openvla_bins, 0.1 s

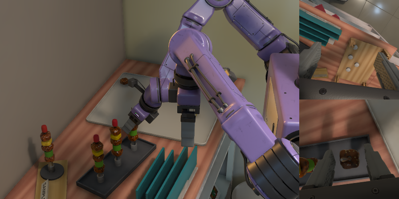R -59 83 1628, -43 54 72, 55 -48 69, 53. L 90 65 1132, 3 83 56, -11 56 -82, 94. Base. Camera 1089, -3 -83 -56

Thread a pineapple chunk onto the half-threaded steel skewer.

130 125 124 128 128 128 143 128 128 128 128 128 128 255 128 128 128
